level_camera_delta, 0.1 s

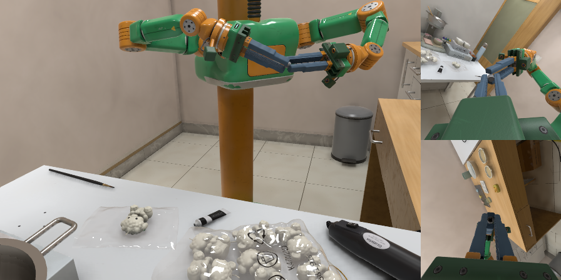R 159 108 728, 87 44 -22, -23 77 60, 13. L 183 110 734, -94 -1 -35, -26 -65 72, 13. Camera 1039, -2 37 93, 100 5 0

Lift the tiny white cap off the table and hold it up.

R500500499500500500517 L500500500500500500497
